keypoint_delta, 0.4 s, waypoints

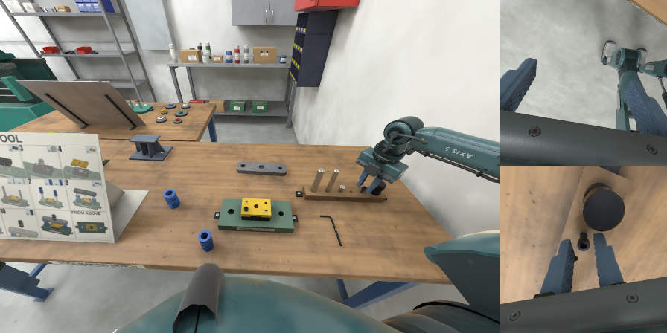R 386 417 376, 0 100 0, 52 0 -86, 23. L -433 341 68, 0 100 0, 98 0 22, 97. Base. Head -13 41. Camera 475, 0 66 75, 100 0 0

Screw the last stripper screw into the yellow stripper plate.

R500502500 L500500500 B500500500 E500500
